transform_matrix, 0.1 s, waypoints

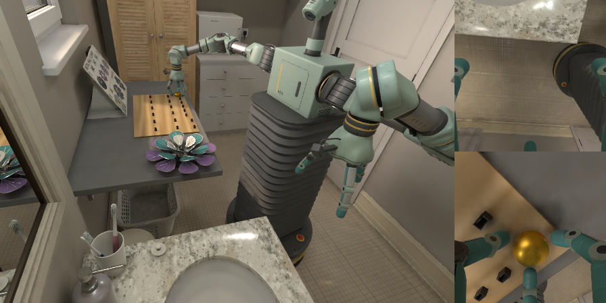R 339 -710 28, 0 0 -100, -100 -7 0, 54, tips 0 -35 146, 30 18 147, -30 17 147. L 373 476 276, 0 0 -100, 40 -91 0, 142, tips 0 82 147, 71 -41 147, -71 -41 147. Base. Camera 818 707 645, -44 -69 -58, -87 48 9
right matrix: 0.072 -0.997 -0.005 0.339 -0.997 -0.072 0.002 -0.710 -0.003 0.004 -1.000 0.028; gripper: 0.054; thumb: 0.000 -0.035 0.146; index: 0.030 0.018 0.147; middle: -0.030 0.017 0.147
left matrix: 0.915 0.404 0.000 0.373 0.404 -0.915 0.001 0.476 0.000 0.000 -1.000 0.276; gripper: 0.142; thumb: 0.000 0.082 0.147; index: 0.071 -0.041 0.147; middle: -0.071 -0.041 0.147
base: 0.000 0.000 0.000

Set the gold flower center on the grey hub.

right matrix: 0.060 -0.998 -0.007 0.339 -0.998 -0.060 0.001 -0.710 -0.002 0.007 -1.000 0.027; index: 0.031 0.018 0.147; middle: -0.030 0.018 0.147
left matrix: 0.915 0.403 -0.006 0.372 0.403 -0.915 -0.007 0.476 -0.008 0.004 -1.000 0.276
